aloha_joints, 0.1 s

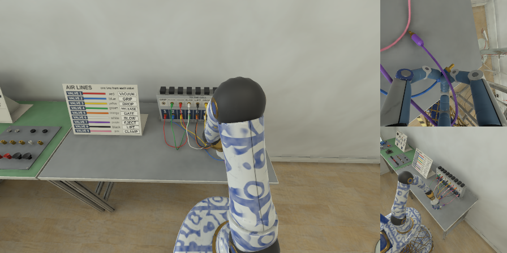R joints -21 29 -11 130 124 -35 22, 425 -68 911, 11 -54 -84, -78 -57 27, 3, tips 0 -15 134, 3 1 126, -8 8 135. Torso joints 572. Base. Head 0 48. Camera 20 151 1595, 67 0 -74, 0 -100 0
[-0.360, 0.509, -0.185, 2.272, 2.164, -0.606, 0.376, 0.02, 0.000, -0.015, 0.134, 0.003, 0.001, 0.126, -0.008, 0.008, 0.135, 0.572, 0.000, 0.000, 0.000, 0.000, 0.837]

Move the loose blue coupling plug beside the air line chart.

[-0.464, 0.478, -0.131, 2.327, 2.225, -0.663, 0.463, 0.00, 0.000, -0.010, 0.131, 0.007, 0.004, 0.131, -0.005, 0.003, 0.131, 0.572, 0.000, 0.000, 0.000, 0.000, 0.836]
